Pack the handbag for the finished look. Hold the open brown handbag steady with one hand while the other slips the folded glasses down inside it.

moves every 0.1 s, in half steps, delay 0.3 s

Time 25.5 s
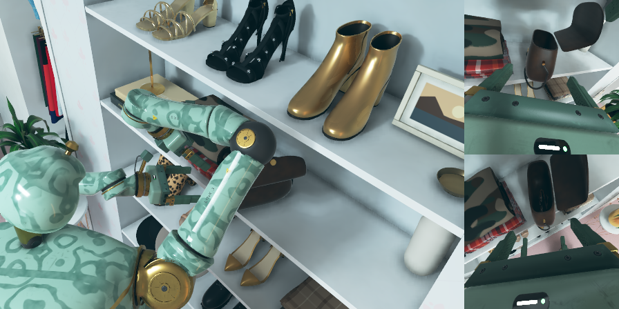C539 R490673460559577524542497409110e520625411 L487700461594521529529500404110e364698448

hold
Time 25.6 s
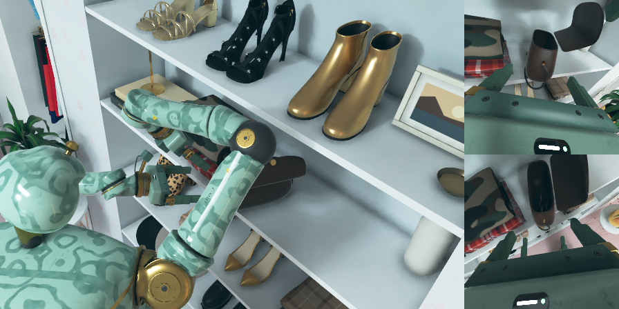C539 R490673460559577524542497409110e520625411 L487700461594521529529500404110e364698448

done
